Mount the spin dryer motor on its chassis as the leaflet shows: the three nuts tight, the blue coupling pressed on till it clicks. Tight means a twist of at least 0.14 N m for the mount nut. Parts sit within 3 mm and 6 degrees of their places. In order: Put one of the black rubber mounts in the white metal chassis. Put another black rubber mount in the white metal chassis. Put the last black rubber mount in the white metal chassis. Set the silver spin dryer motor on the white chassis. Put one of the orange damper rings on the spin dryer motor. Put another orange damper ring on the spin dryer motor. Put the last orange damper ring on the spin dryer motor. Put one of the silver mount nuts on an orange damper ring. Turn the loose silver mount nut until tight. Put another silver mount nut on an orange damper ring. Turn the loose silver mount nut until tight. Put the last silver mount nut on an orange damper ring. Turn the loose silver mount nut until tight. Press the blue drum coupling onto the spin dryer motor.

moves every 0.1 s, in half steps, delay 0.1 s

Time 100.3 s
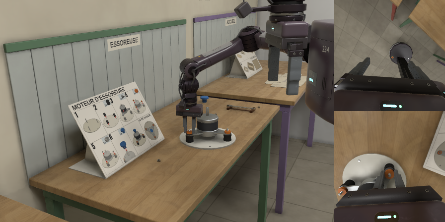C517 R520636614499600501405499531025e587535621 L557538426500600500499500600110e631471403

hold
hold
hold
R502498498
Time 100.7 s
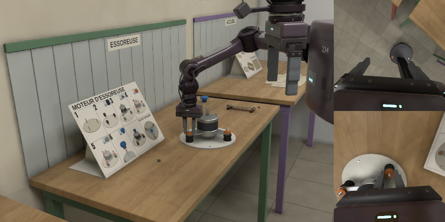C517 R520637613500600500405500531025e587535621 L557538426500600500499500600110e631471403

hold
hold
hold
R502498498500500500516
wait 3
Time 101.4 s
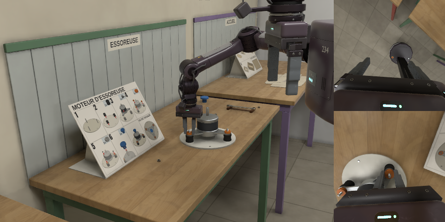C517 R520637613500600500405500531029e587535621 L557538426500600500499500600110e631471403

hold
R502492500
R502486500
R500474496
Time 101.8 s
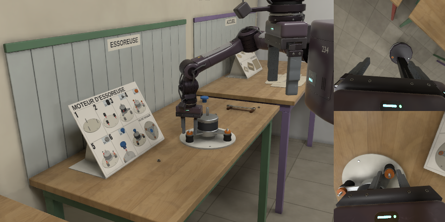C517 R520636614500600500405500531041e587535621 L557538426500600500499500600110e631471403

R499462494500498500493
R488460481500492500500
R477468465500486500500
R463484446500478500500
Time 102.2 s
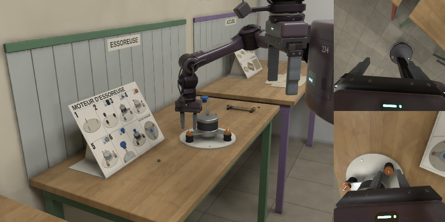C517 R519630612500600500404500529037e587533621 L557538426500600500499500600110e631471403

R451502431500470500500
R442512420500464500500
R439514415500462500500
R441514415502462500500e427506426
